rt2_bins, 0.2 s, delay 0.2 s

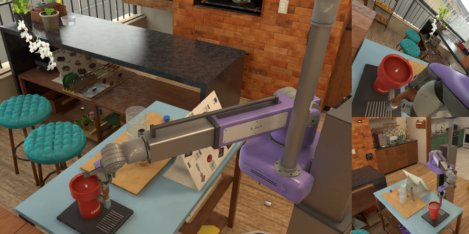R 404 627 219, -1 1 -100, 96 -28 -1, 19, tips 16 31 121, 22 65 123, 4 66 124, -13 58 119, -28 61 107. Base. Camera -422 1083 1096, 60 -59 -54, -70 -72 1

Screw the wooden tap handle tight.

0 128 128 128 127 128 105 242 127 120 132 128 133 129 128 132 129 128 128 128 128 128 128 128 128 128
